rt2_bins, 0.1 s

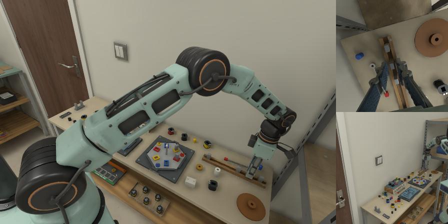R 632 -171 885, 0 0 -100, -93 -37 0, 22. Base. Camera 58 -297 1467, 54 63 -56, 78 -62 6

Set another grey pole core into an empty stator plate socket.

0 128 128 128 128 128 128 255 128 128 128
